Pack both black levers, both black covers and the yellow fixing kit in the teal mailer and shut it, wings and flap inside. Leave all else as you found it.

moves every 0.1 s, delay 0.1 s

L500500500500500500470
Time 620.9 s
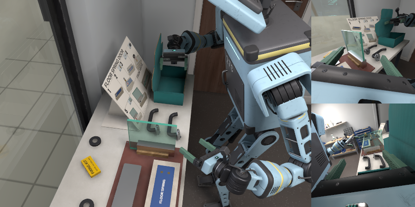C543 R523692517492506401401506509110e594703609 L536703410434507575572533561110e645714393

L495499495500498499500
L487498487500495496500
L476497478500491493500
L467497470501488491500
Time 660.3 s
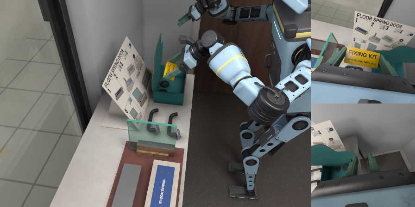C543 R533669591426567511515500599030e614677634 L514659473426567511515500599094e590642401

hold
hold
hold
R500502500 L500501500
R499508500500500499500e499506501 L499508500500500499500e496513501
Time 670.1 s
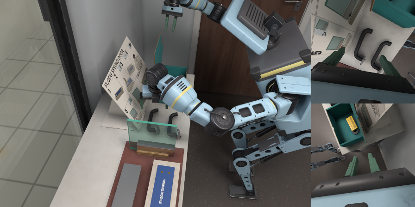C543 R517684592489592463403498526030e590671628 L498715469497599512600503499104e562686425

R480519495502490498500 L485524486495512498500
R487516493501494499500 L491524494497507499500
R494508494501497500500 L496515498499503500500
R498503498
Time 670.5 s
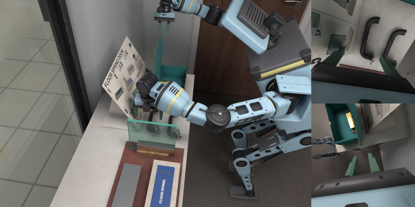C543 R511690590495593464401500515030e584670619 L494724465501600508599500486104e561688429

hold
L500500500
L500500500500500500460
L500500500500500500460
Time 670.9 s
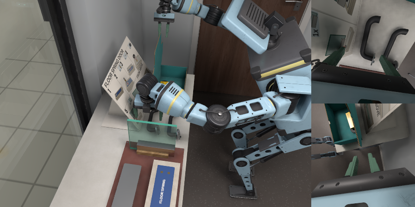C543 R511690590494593464401500515030e584670618 L494724465501600508599500486102e561688429

L500500500500500500460
L500500500500500500460
L500500500500500500473
hold
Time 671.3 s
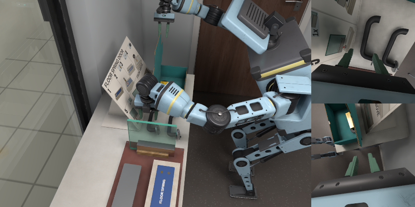C543 R511690590494593464401500515030e584670618 L494724465501600508599500486046e561688429

L500501501
L501510502
L501522504
L501529504500499500500
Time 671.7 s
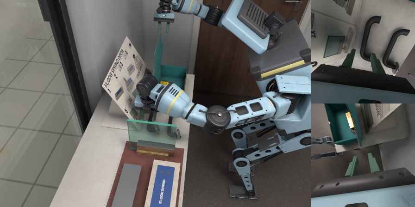C543 R511690590494593464401500515030e584670618 L494728466501600507599500486046e561690428

L501529503
L501523502
L501517501
L500510500
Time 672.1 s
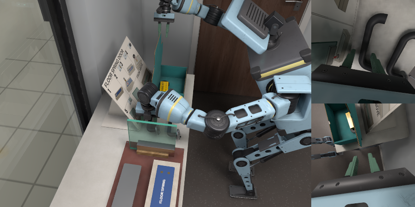C543 R511690590494593464401500515030e584670618 L494739467501600508599500487046e562695428

hold
hold
L500500500500500500464
hold
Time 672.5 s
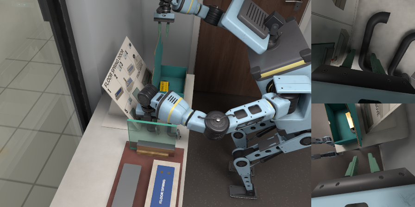C543 R511690590494593464401500515030e584670618 L494739467501600508599500487039e562696428

hold
hold
L500499500
L500491500
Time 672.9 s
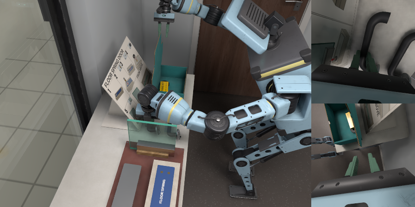C543 R511690590494593464401500515030e584670618 L494739467501600508599500487018e562696428

L500480500
L504467500502500501500
L509459501504500503500
L517460508506500506500
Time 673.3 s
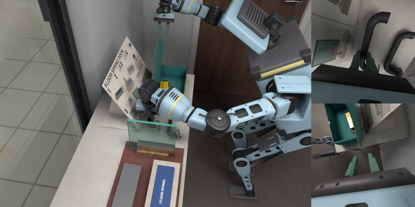C543 R511690590494593464401500515030e584670618 L496727467498599510599503487018e562691425

L524468519508500508500
L526477531507500509500
L525485541505500510500
L522490547502500510500
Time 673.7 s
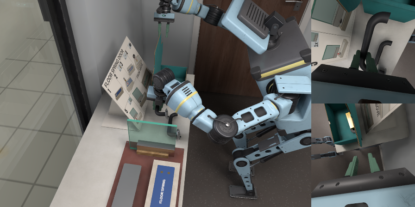C543 R511690589494593464401500515030e584670618 L506717479484597519598519488018e566691418

L519491548501500509500
L516489549500500509500
L515488549500500510500
L513487550499500510500
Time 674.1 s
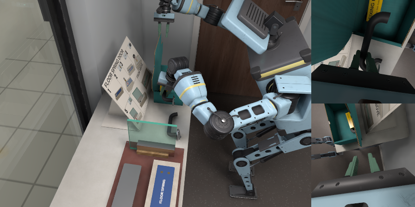C543 R511690590495593464401500515030e584670618 L513712500470594518594533488018e562690426

L512487549499500510500
L510489547498500510500
L508491544498500509500
L504496536499500507500
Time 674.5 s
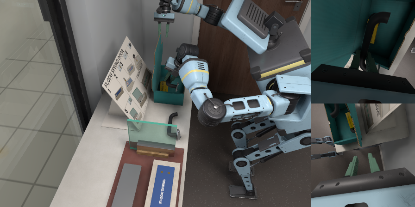C543 R511690590494593464401500515030e584670618 L517708521457589515588545488018e557686441

L501502525499500506500
L499504513
hold
hold
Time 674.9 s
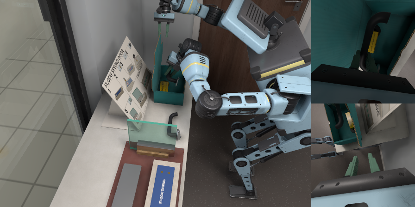C543 R511690590494593464401500515030e584670618 L517709528452586514586550487018e556686448

hold
L495511500
L490524501
L486533502
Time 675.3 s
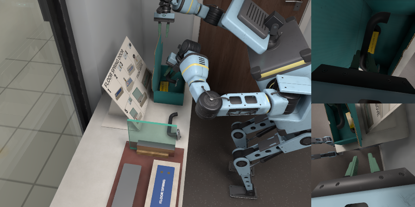C543 R511690590494593464401500515030e584670618 L515714528452587514586550487018e556688447

L486535502
L488533502
L491526501
L494519501
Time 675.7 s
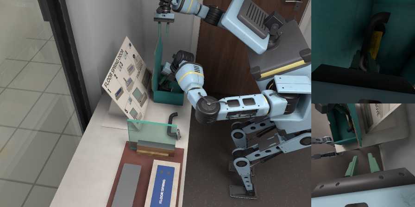C543 R511690590494593464401500515030e584670618 L510728529452587514586550487018e556695448

L496513501
L498507500
hold
hold
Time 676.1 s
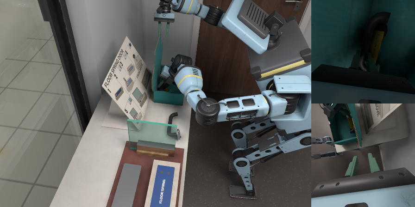C543 R511690590494593464401500515030e584670618 L509731529452586515586550487018e557697448

hold
L500500500
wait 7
L500500500500500500510
L500500500500500500508
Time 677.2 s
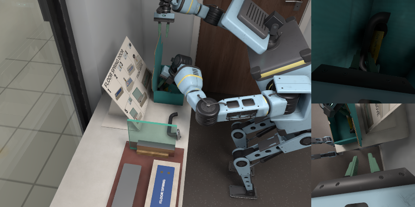C543 R511690590494593464401500515030e584670618 L508730529452586515586550487026e557697448

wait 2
L500501500
L502496500
L504489499
L507478498
